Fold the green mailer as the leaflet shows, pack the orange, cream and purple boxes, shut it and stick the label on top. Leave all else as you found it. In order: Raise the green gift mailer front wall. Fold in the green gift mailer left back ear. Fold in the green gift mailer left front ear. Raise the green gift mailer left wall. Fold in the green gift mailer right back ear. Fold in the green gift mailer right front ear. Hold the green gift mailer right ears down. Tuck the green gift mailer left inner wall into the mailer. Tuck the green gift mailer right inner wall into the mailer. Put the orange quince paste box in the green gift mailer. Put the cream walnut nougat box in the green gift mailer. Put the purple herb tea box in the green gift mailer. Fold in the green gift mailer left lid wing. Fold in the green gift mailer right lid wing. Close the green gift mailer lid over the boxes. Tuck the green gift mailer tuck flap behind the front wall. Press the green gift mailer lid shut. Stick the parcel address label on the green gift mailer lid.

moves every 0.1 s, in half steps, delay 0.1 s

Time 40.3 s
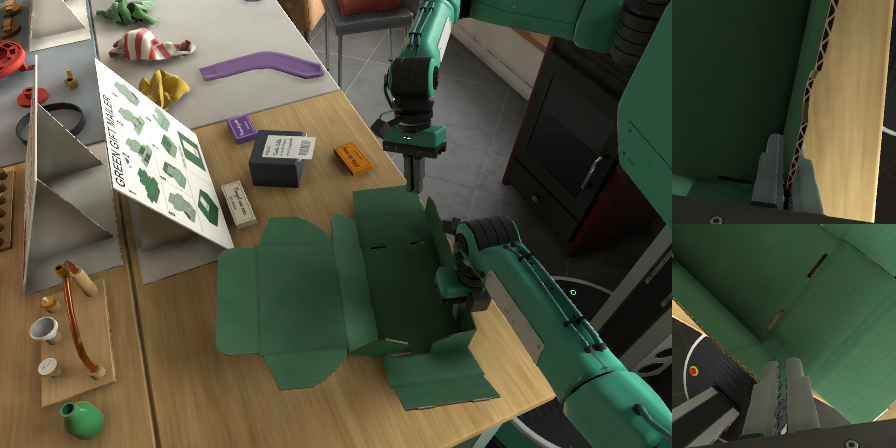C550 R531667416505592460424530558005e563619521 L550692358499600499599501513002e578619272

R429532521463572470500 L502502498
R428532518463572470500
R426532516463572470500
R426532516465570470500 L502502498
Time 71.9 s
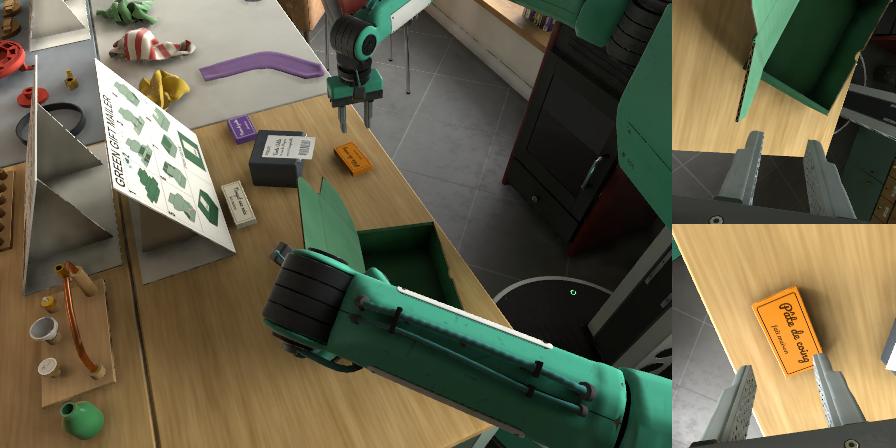C550 R503670470501600500404501471045e572606532 L507639324535588531579454541032e576593276

R480502536502478502500 L458508498506516501500
R490500521502486500500 L476506497502510500500
L492502499500504500500
L500500498
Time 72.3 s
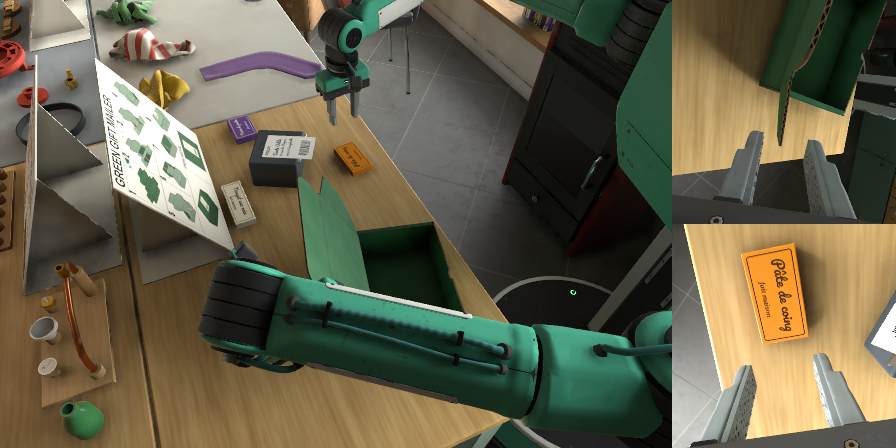C550 R498671479500600500411500454045e573606533 L496640324539587531583452528032e567596290

hold
hold
hold
hold
L502500496
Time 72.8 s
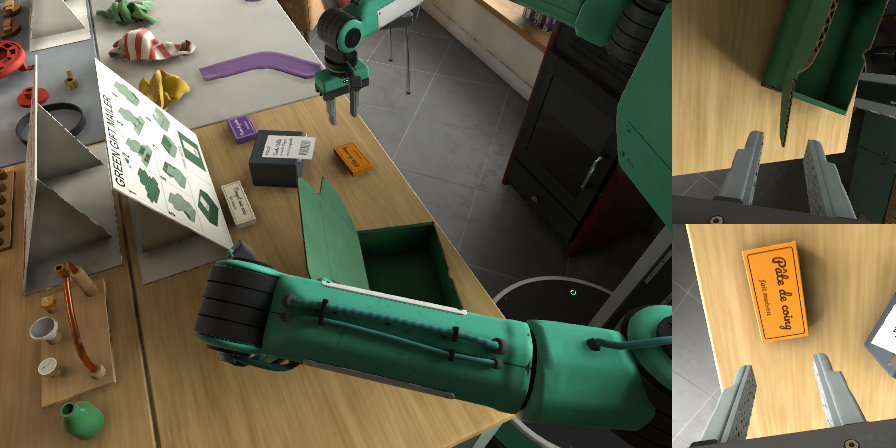C550 R498671479500600500411501454045e573606533 L496640324539587531583452528032e566596291

R502496496
hold
hold
hold
R507516489500500502538
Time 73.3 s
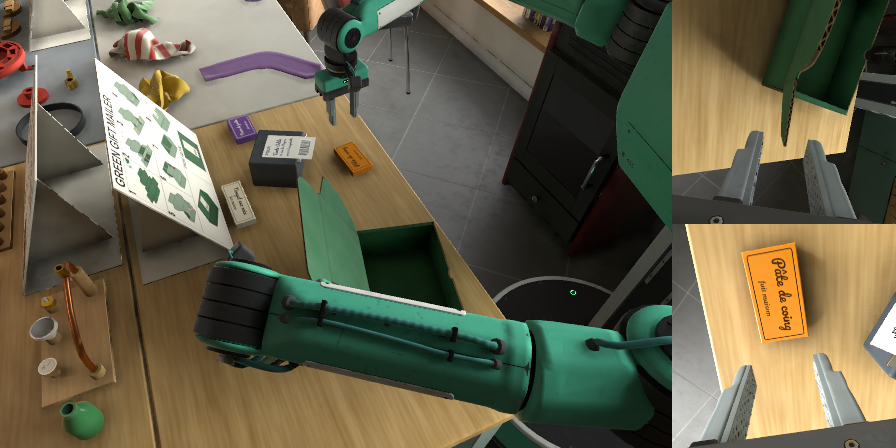C550 R498671478500600500411501454045e573606533 L496641324539587531583452528032e566596291

R515536475
R522556462500502500500
R523564456
R520568464e480518482
